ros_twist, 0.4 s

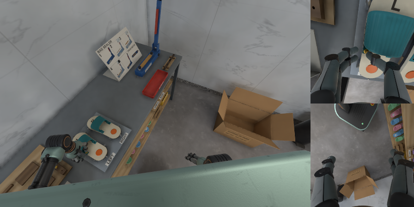R 165 -238 956, 6 0 -100, 85 53 5, 126, tips 0 -75 146, 12 74 147, -12 74 147. L 332 391 881, 0 1 -100, 90 -44 0, 18, tips 0 18 145, 12 -17 147, -12 -17 147. Base. Camera 120 -8 1679, 54 -7 -84, -13 -99 0

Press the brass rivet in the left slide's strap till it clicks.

right_twist: {linear: {x: -0.001, y: -0.001, z: 0.000}, angular: {x: 0.00, y: 0.00, z: 0.00}}
right_gripper: {position: 0.126}
right_thumb: {thumb_x: 0.000, thumb_y: 0.000, thumb_z: 0.000}
right_index: {index_x: 0.000, index_y: 0.000, index_z: 0.000}
right_middle: {middle_x: 0.000, middle_y: 0.000, middle_z: 0.000}
left_twist: {linear: {x: -0.019, y: 0.008, z: -0.030}, angular: {x: 0.00, y: 0.00, z: 0.00}}
left_gripper: {position: 0.018}
left_thumb: {thumb_x: 0.000, thumb_y: 0.000, thumb_z: 0.000}
left_index: {index_x: 0.000, index_y: 0.000, index_z: 0.000}
left_middle: {middle_x: 0.000, middle_y: 0.000, middle_z: 0.000}
cmd_vel: {linear: {x: 0.000, y: 0.000}, angular: {z: 0.000}}
